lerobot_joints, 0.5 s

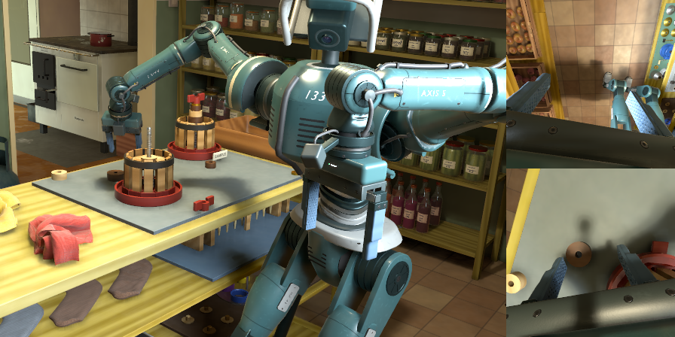R joints 33 114 -69 92 -89 66 117, 176 -696 914, -23 -26 -94, -75 67 0, 74. L joints -20 117 26 96 115 -91 17, 409 430 1100, 0 0 -100, 0 -100 0, 110. Torso joints 389. Base. Camera 1024 998 1446, -60 -75 -29, -79 61 6
{"right_j1.pos": 33.2, "right_j2.pos": 114.2, "right_j3.pos": -68.8, "right_j4.pos": 92.0, "right_j5.pos": -88.7, "right_j6.pos": 66.3, "right_j7.pos": 117.4, "right_grip.pos": 67, "left_j1.pos": -20.4, "left_j2.pos": 116.6, "left_j3.pos": 26.4, "left_j4.pos": 96.5, "left_j5.pos": 115.1, "left_j6.pos": -90.7, "left_j7.pos": 17.4, "left_grip.pos": 100, "t1.pos": 389.0, "forward.pos": 0.0, "left.pos": 0.0, "turn_left.pos": 0.0}

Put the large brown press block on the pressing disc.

{"right_j1.pos": 30.9, "right_j2.pos": 104.0, "right_j3.pos": -70.0, "right_j4.pos": 80.8, "right_j5.pos": -90.7, "right_j6.pos": 61.8, "right_j7.pos": 113.6, "right_grip.pos": 67, "left_j1.pos": -20.4, "left_j2.pos": 116.7, "left_j3.pos": 26.4, "left_j4.pos": 96.5, "left_j5.pos": 115.1, "left_j6.pos": -90.7, "left_j7.pos": 17.5, "left_grip.pos": 100, "t1.pos": 389.1, "forward.pos": 0.1, "left.pos": 0.0, "turn_left.pos": 0.0}
